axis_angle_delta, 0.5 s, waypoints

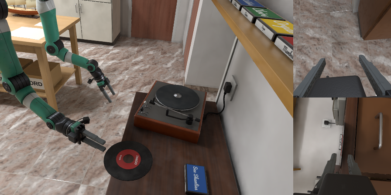R 445 -387 801, 92 -39 0, 0 0 -100, 26. L 330 200 604, 48 0 -88, 0 -100 0, 80. Base. Camera 630 -923 1421, -5 82 -57, 99 11 8

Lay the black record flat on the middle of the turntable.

right position: 3.1 -1.3 0.0; rotation: 0.09 0.98 0.16 0.3
left position: 0.0 0.0 0.0
base: 0.0 0.0 0.0
